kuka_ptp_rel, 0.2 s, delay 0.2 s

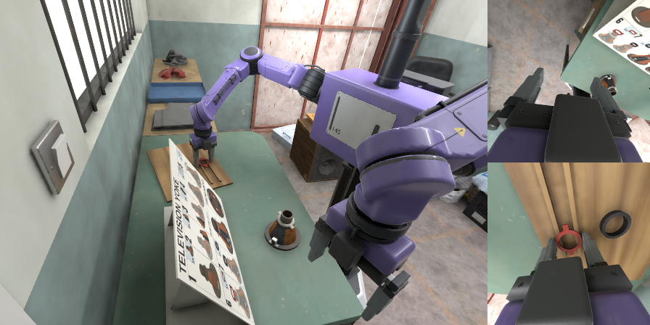R joints 119 75 40 107 -66 -80 -34, 449 -399 28, 0 0 -100, 100 -9 0, 52. L joints 152 18 10 84 3 -85 32, 550 300 281, 0 0 -100, 0 -100 0, 94. Torso joints 724. Base. Camera 813 385 638, -48 -66 -58, -84 54 7

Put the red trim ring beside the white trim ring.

R: PTP_REL {A1 1.88, A2 0.80, A3 0.18, A4 1.08, A5 1.10, A6 -2.47, A7 1.39}
R: GRIP(38.7)
L: PTP_REL {A1 0.07, A2 0.03, A3 -0.02, A4 0.08, A5 -0.03, A6 0.03, A7 -0.01}
